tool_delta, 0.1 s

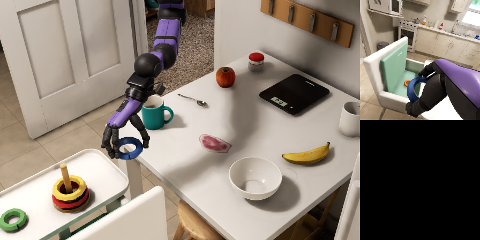R -164 841 949, 17 90 -41, -84 -8 -53, 76, tips 17 0 122, 21 87 123, 4 96 123, -13 94 119, -28 104 96. Base. Camera 1001, -2 62 79, 100 3 0

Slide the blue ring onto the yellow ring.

R484551497492499517485t499513500i500493501m500496501r501497500l500500500
